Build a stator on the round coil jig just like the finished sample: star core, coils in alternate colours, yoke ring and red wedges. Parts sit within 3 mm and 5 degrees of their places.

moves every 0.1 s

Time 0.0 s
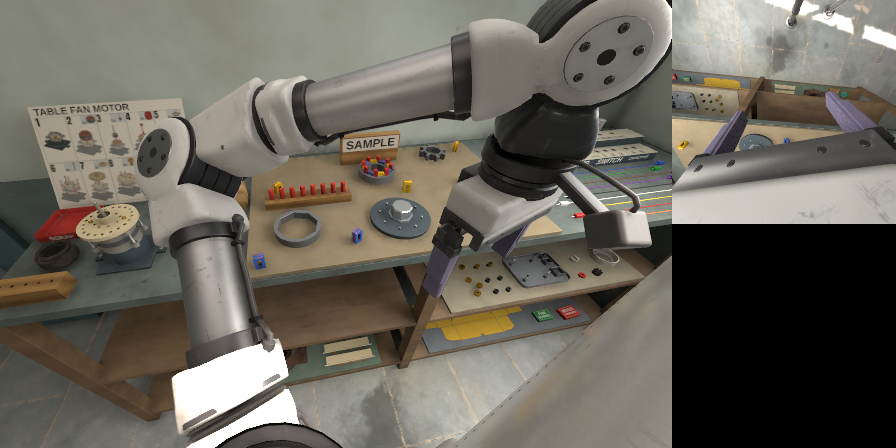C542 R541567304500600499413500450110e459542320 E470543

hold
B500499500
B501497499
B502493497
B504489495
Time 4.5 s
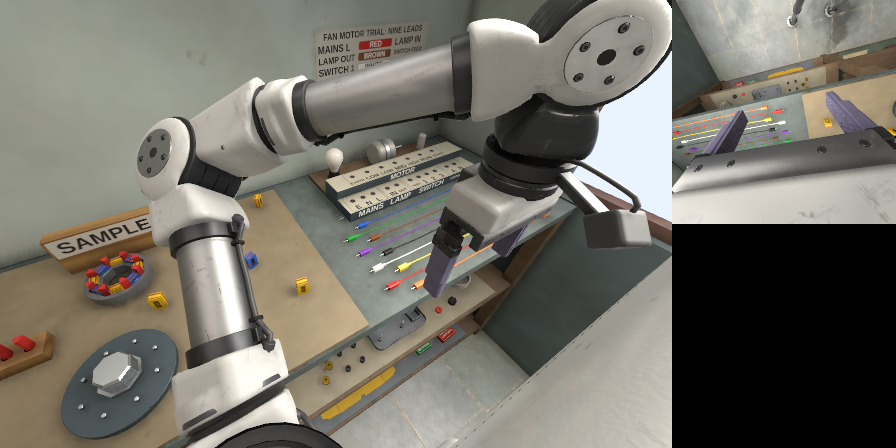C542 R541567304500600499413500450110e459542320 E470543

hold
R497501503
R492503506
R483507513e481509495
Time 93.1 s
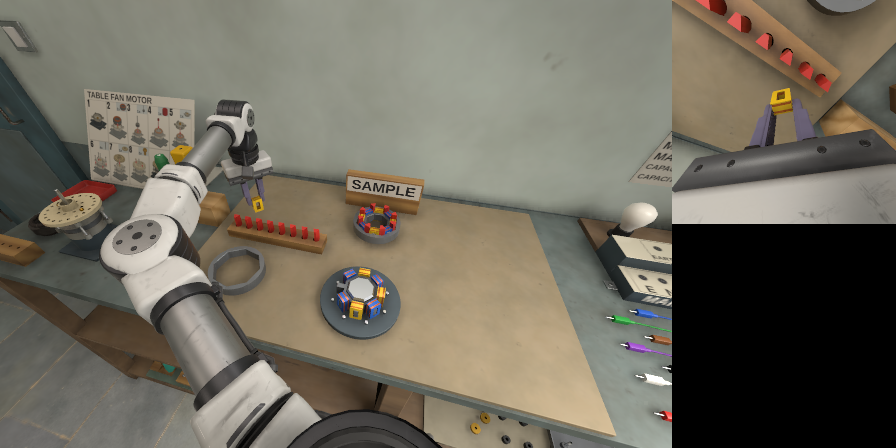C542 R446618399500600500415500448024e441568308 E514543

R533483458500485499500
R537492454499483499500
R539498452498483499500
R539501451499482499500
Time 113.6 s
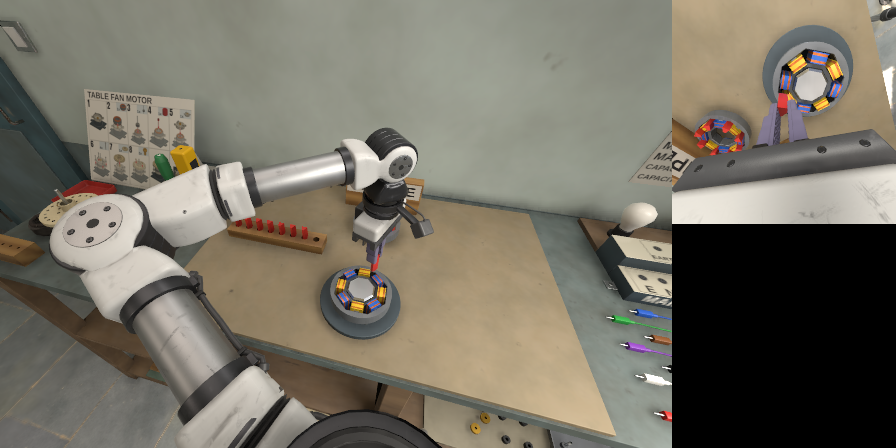C542 R520609344500600500442500419012e440557304 E514543

R501506499
R500508500
R500510500
R500511500
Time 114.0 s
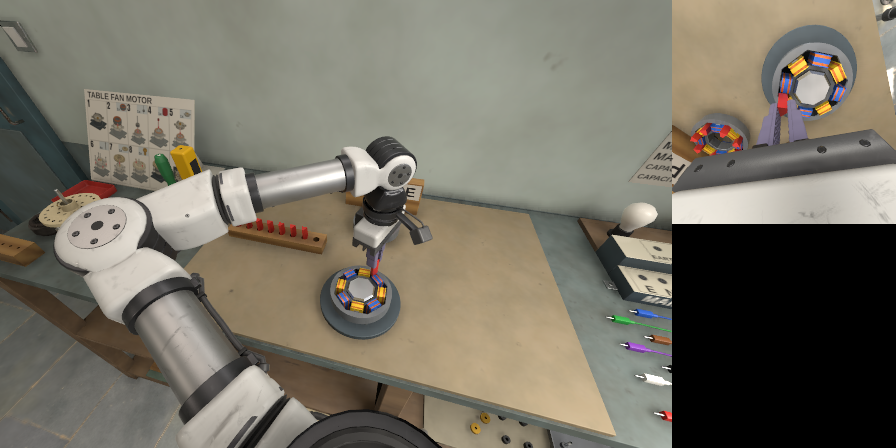C542 R521613344500600500441500419012e440558305 E514543

R500513500
R499514500
R499514500
R500512500
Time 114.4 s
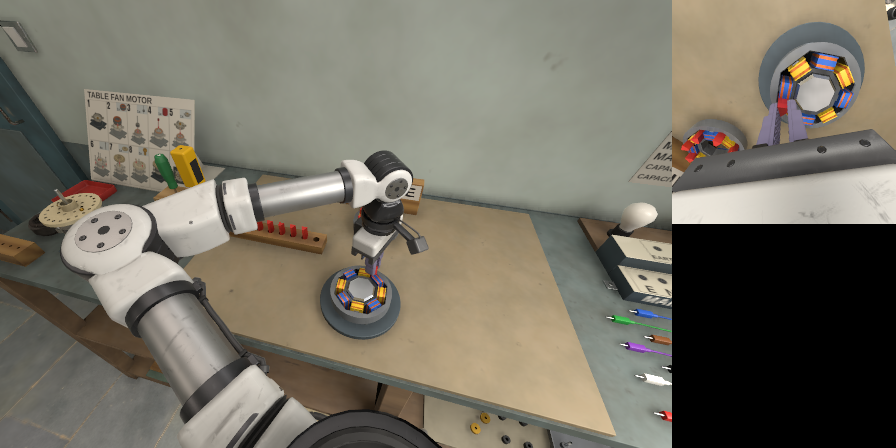C542 R521619344500600500442500419012e439561305 E514543

R500508500
R500504500
hold
hold
R500500500500501500510
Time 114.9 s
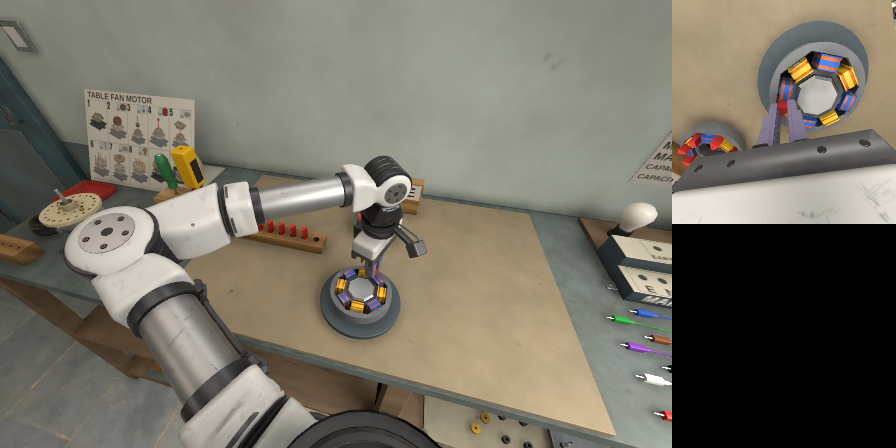C542 R521621344500600500442500419012e439562305 E514543

R500500500500501500506
R500500500500500500500
hold
hold
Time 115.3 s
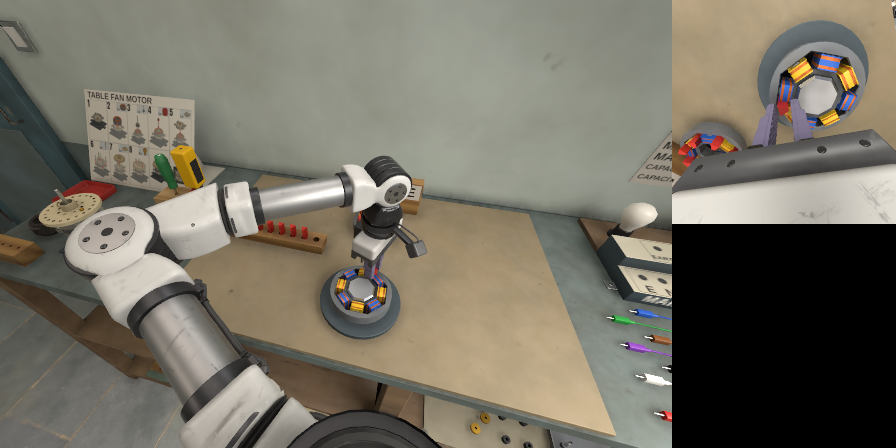C542 R521621344500600500441500419022e439562305 E514543

hold
hold
R500497500
R500492500
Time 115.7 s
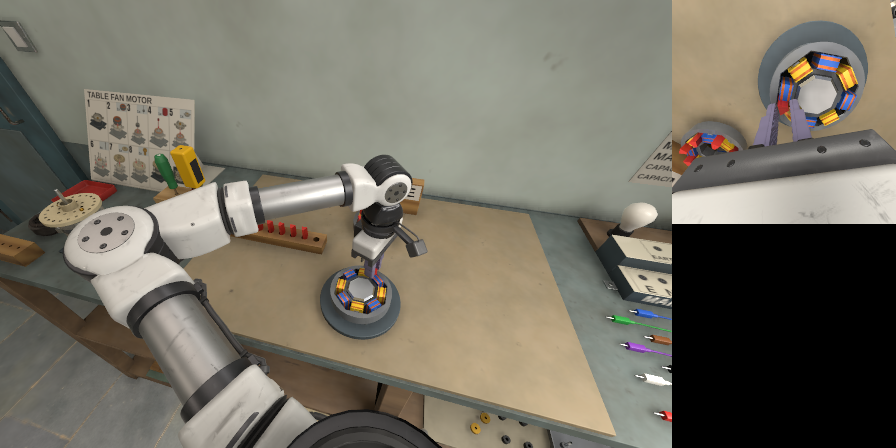C542 R521620344500600500441500419018e439562305 E514543

R500486500
R498482501
R494480505500498500500
R487480511500497500512
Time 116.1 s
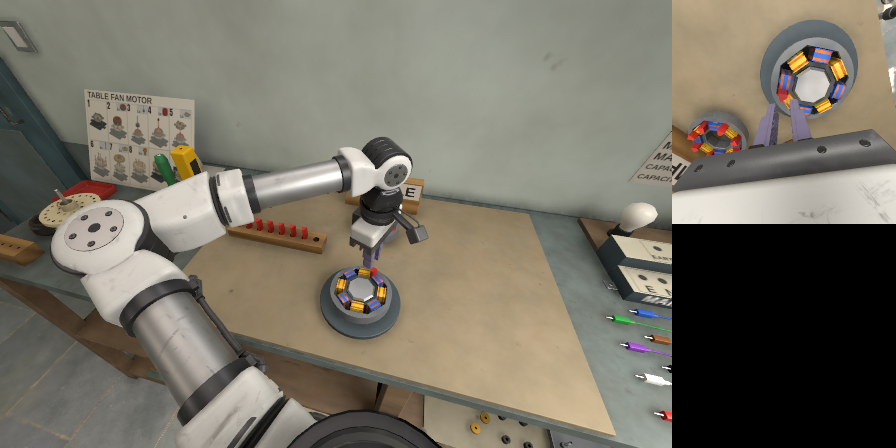C542 R519612345500600500443500418018e439559304 E514543

R477484520500494500500
R468490527500492500500
R461494534500489500500
R456497537500488500500
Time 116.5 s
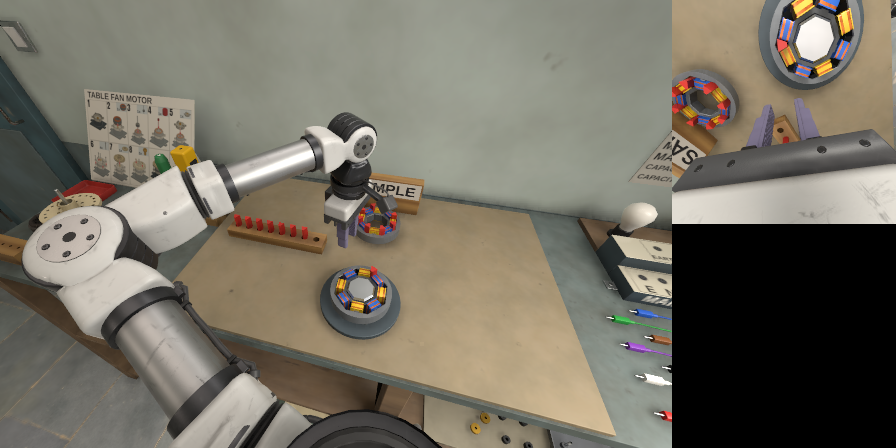C542 R507608355500600500452500412030e436558300 E514543

R454500538500487500500
R456503538501487500500
R460508534501489501500
R465513529501491501500
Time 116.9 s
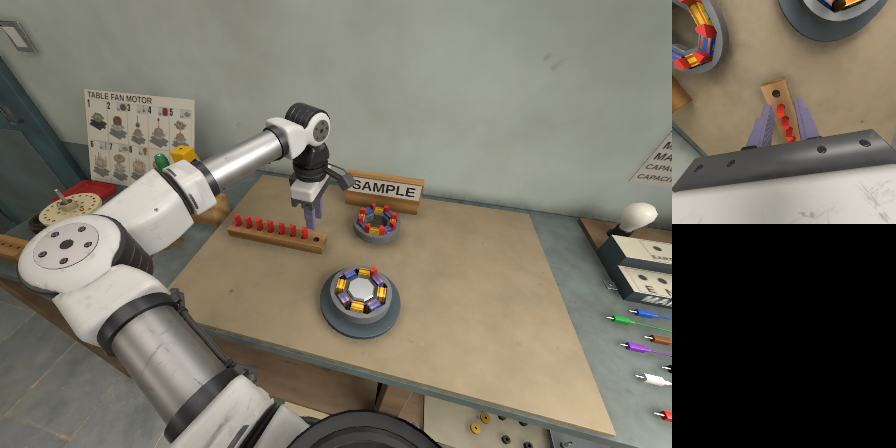C542 R488609371501600500468500405030e434560299 E514543

R475516522501494500500
R484516514501496500500
R492513507
R497508503500499501500
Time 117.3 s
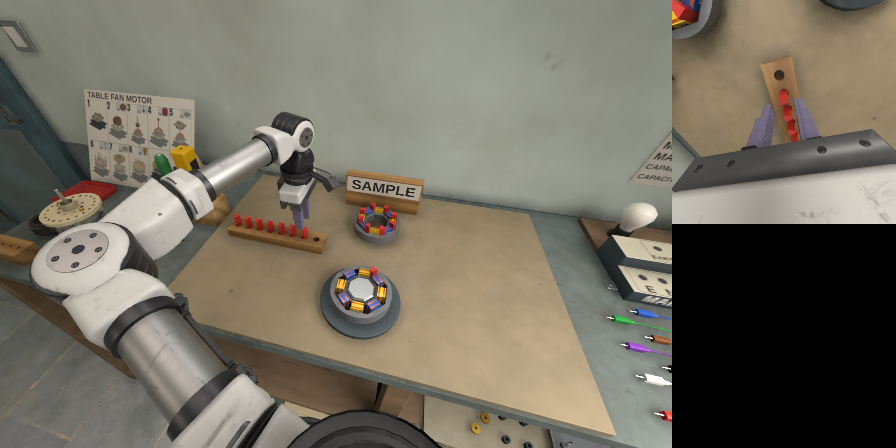C542 R480616377501600500475500403030e434563299 E514543

R500504501
hold
R500500500
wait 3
R500503500
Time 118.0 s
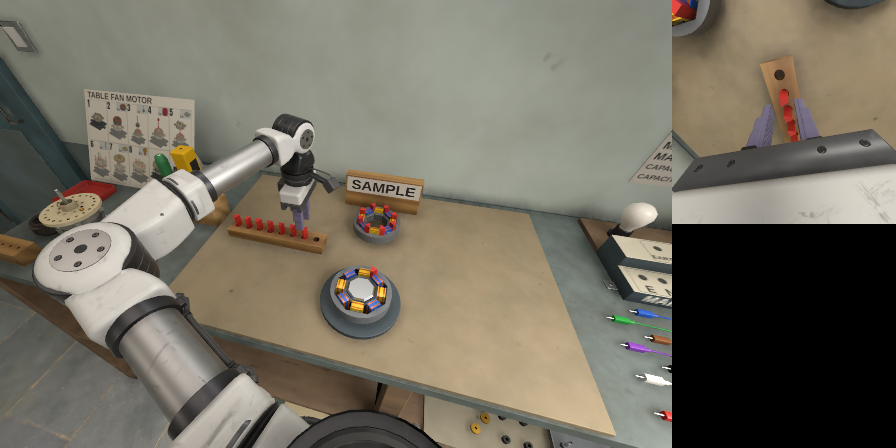C542 R480617377500600500475500403030e434563300 E514543

R500508500
R500513500499499499500
R500516500499499499470
R500512500
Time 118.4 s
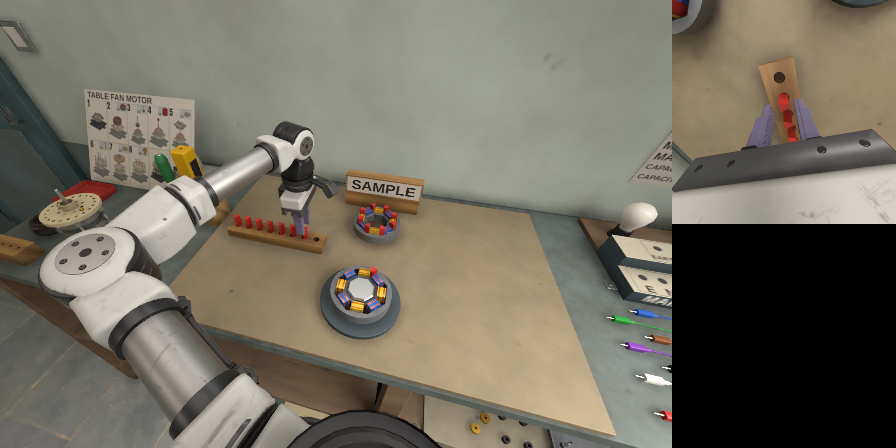C542 R480622377501600499476499403030e434566300 E514543

R500506500
hold
hold
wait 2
R500497500
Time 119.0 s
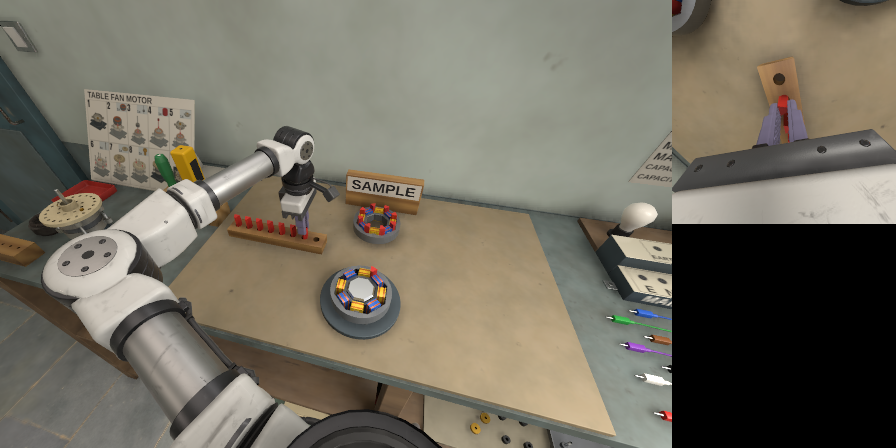C542 R480623377501600499476499403012e434567300 E514543

R500492500
R500484500
R500478499
R502474498500501501500
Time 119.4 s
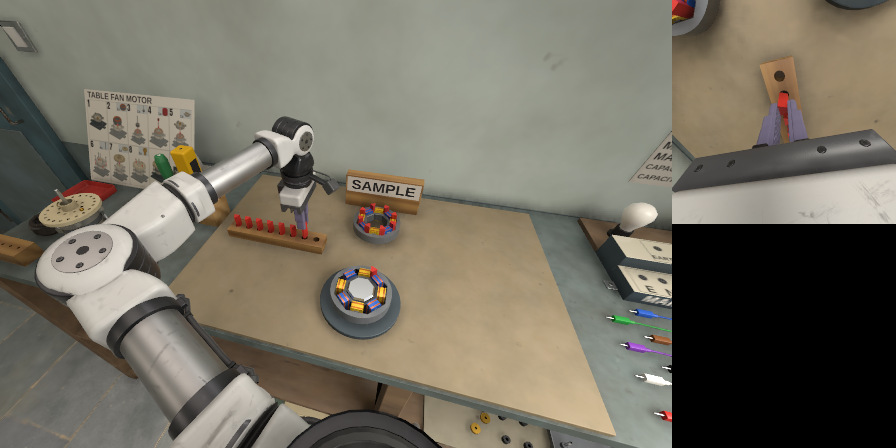C542 R480617377501600499476499403012e434564300 E514543

R505472496500503500500
R511473490500509500500
R519477482500515500500
R529483473500522501500
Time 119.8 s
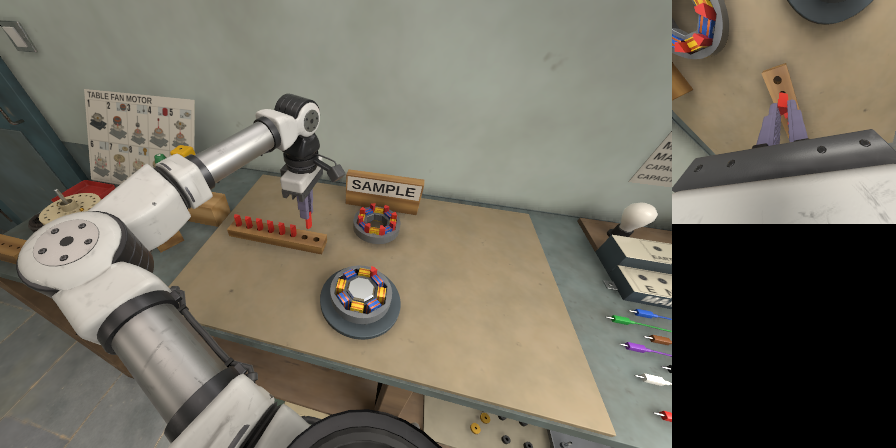C542 R483607374500600500467500406012e435558299 E514543

R537490466499528500500
R542495461499532500500
R545499458500535500500
R546501457500536500500
